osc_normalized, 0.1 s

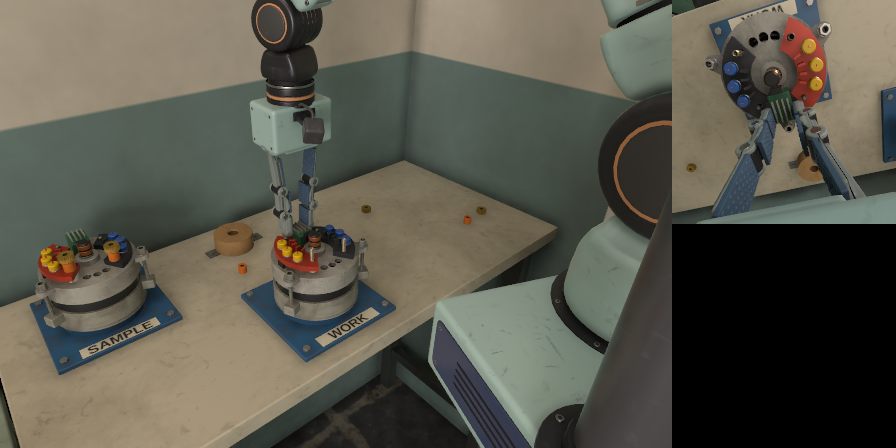R 427 221 139, 1 1 -100, -37 93 0, 25. Base. Camera -203 349 513, 82 -25 -52, -29 -96 0

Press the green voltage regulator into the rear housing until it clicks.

[0.001, 0.000, -0.006, 0.000, 0.000, 0.000, 1.00, 0.000, 0.000, 0.000]
